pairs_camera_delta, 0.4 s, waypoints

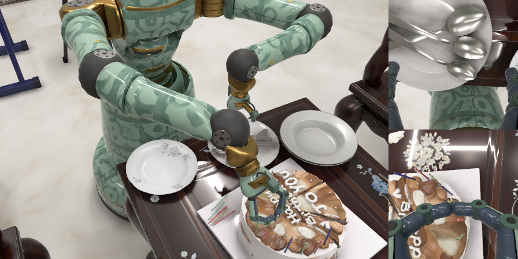R 135 149 621, 48 86 20, -80 51 -32, 0, tips 0 -6 85, 0 4 85. L 100 -10 902, 0 71 70, -89 31 -32, 83, tips 0 50 96, 0 -49 97. Camera 728, 0 -72 -70

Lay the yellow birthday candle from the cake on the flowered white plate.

R: position x=-1 y=-5 z=-2 rotation rx=-0.1 ry=+0.5 rz=+0.5 thumb thumb_x=+0 thumb_y=+4 thumb_z=-3 index index_x=+0 index_y=-6 index_z=-4 | L: position x=+0 y=+0 z=+0
